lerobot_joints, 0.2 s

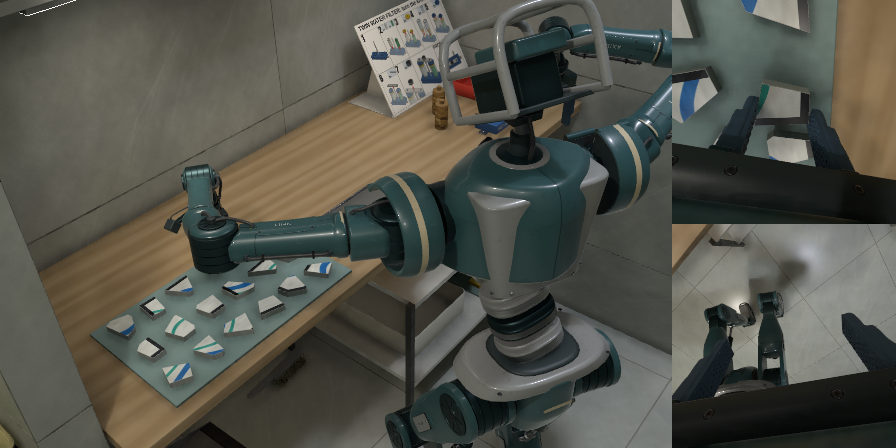R joints 147 66 -115 129 -55 98 -119, 293 -253 265, 0 0 -100, 0 -100 0, 110. L joints 89 75 -98 85 -90 81 107, 443 495 47, 0 0 -100, 99 13 0, 50. Torso joints 369. Base. Camera -832 646 1033, 76 -27 -59, -37 -93 -6
{"right_j1.pos": 147.1, "right_j2.pos": 65.6, "right_j3.pos": -115.0, "right_j4.pos": 129.5, "right_j5.pos": -55.4, "right_j6.pos": 97.9, "right_j7.pos": -118.8, "right_grip.pos": 100, "left_j1.pos": 89.3, "left_j2.pos": 75.4, "left_j3.pos": -98.0, "left_j4.pos": 85.0, "left_j5.pos": -89.7, "left_j6.pos": 81.5, "left_j7.pos": 107.2, "left_grip.pos": 46, "t1.pos": 368.9, "forward.pos": 0.0, "left.pos": 0.0, "turn_left.pos": 0.0}

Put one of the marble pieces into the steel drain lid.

{"right_j1.pos": 147.1, "right_j2.pos": 65.6, "right_j3.pos": -115.0, "right_j4.pos": 129.5, "right_j5.pos": -55.4, "right_j6.pos": 97.9, "right_j7.pos": -118.8, "right_grip.pos": 100, "left_j1.pos": 89.9, "left_j2.pos": 75.7, "left_j3.pos": -96.9, "left_j4.pos": 91.2, "left_j5.pos": -90.4, "left_j6.pos": 83.2, "left_j7.pos": 98.7, "left_grip.pos": 39, "t1.pos": 368.9, "forward.pos": -0.1, "left.pos": 0.0, "turn_left.pos": 0.0}
